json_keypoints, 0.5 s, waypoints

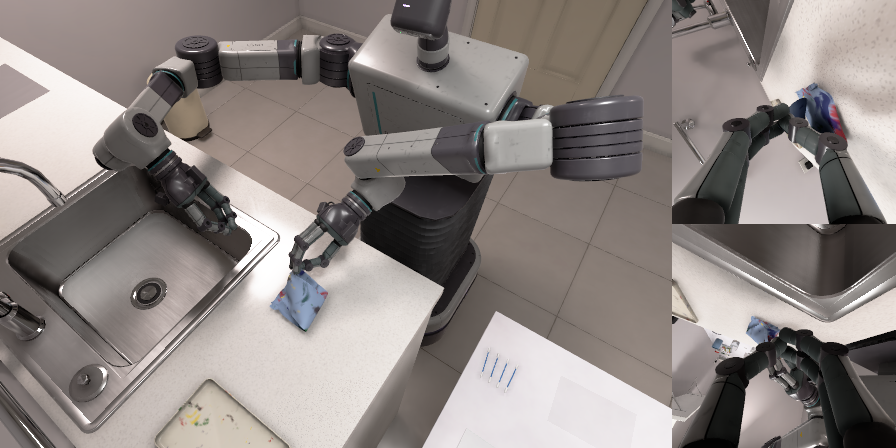R 616 -166 105, -7 64 -76, -86 -43 -28, 0, tips 0 -5 145, 12 3 146, -12 3 146. L 586 -5 67, 89 -22 -39, -25 48 -84, 0, tips 0 2 146, 12 -2 147, -12 -6 147. Camera 870 324 760, -47 -38 -80, -59 81 -4
{"right": {"points": [623.8, -243.2, 196.7, 624.1, -161.8, 108.0, 606.9, -170.3, 102.3], "thumb": [0.0, -5.5, 144.8], "index": [11.5, 3.0, 146.1], "middle": [-11.5, 3.2, 146.0]}, "left": {"points": [479.0, 20.8, 114.3, 583.9, -0.7, 59.1, 588.9, -10.2, 75.9], "thumb": [0.0, 2.5, 145.6], "index": [11.5, -2.3, 147.3], "middle": [-11.5, -6.0, 147.0]}}

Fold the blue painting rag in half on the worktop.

{"right": {"points": [623.9, -243.5, 196.6, 624.2, -162.1, 107.8, 607.1, -170.7, 102.1], "thumb": [0.0, -3.7, 144.2], "index": [11.5, 1.4, 145.9], "middle": [-11.5, 1.5, 145.2]}, "left": {"points": [479.7, 39.2, 122.3, 583.9, 8.5, 70.5, 589.1, 1.9, 88.6], "thumb": [0.0, -8.2, 139.2], "index": [11.5, 7.5, 141.9], "middle": [-11.5, 3.9, 142.5]}}
